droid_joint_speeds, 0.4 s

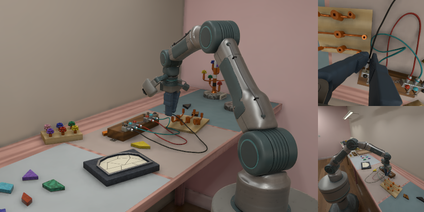R joints 36 40 76 -3 60 -28, 566 -401 82, 4 -8 -100, 12 99 -7, 7. Torso joints 101. Base. Camera -200 1020 604, 48 -83 -29, -86 -51 3

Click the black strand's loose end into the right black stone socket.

[-0.02, 0.16, -0.16, -0.01, 0.10, -0.07, 0.94, 0.000, 0.000, 0.000, 0.000]
